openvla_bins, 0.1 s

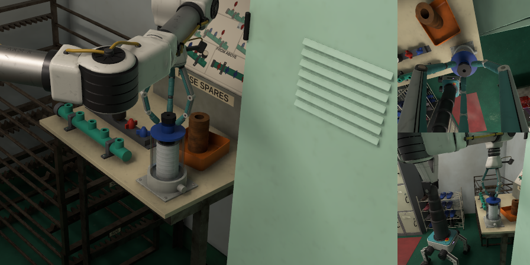R -73 -37 1554, -5 86 51, -7 50 -86, 45, tips 0 -29 200, 25 14 200, -25 14 200. Base. Camera 951, 5 -86 -50

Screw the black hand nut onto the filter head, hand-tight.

128 128 128 130 95 108 65 128 128 128 128 128 128 128 128 128 128 128 128
